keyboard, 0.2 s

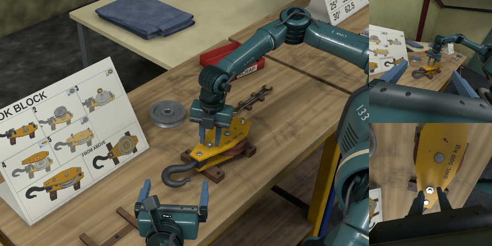R 71 900 1030, -1 100 1, 96 1 -27, 32. L -19 735 693, 13 7 99, 99 -7 -12, 110. Base. Camera 996, 0 63 78, 100 0 0

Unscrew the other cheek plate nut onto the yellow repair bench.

R> f8
